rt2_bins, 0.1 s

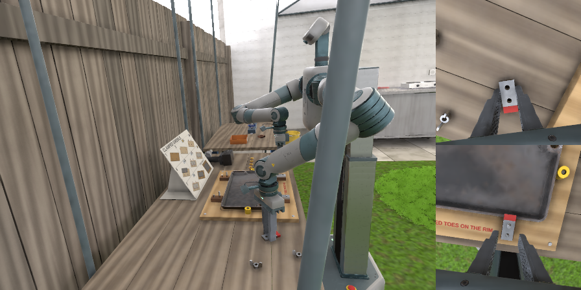R 254 58 888, 0 0 -100, 1 -100 0, 38. L 311 539 793, 0 0 -100, 51 -86 0, 27. Base. Camera 299 1376 1372, 20 -94 -27, -98 -18 -8

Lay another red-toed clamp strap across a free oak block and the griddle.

0 128 128 128 128 128 128 179 129 127 142 128 128 128 216 128 128 128
